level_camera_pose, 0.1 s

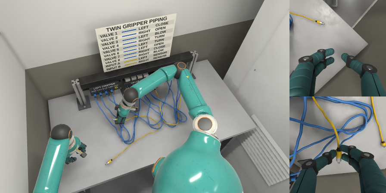R -127 1011 559, -34 94 -2, 13 3 -99, 7, tips 0 -10 145, 12 12 147, -12 14 147. L -290 926 318, -1 100 0, -55 0 -83, 15, tips 0 17 146, 12 -16 146, -12 -15 147. Base. Camera 1128, 2 82 58, 100 -2 0
R468753390466594498513503401007t500500500i500500500m500500500 L427732329499600500445500417015t500500500i500500500m500500500 B500500500

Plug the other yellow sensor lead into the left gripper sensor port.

R467750396458591509485503401000t500515492i500487495m500487495 Lt500501500i500499500
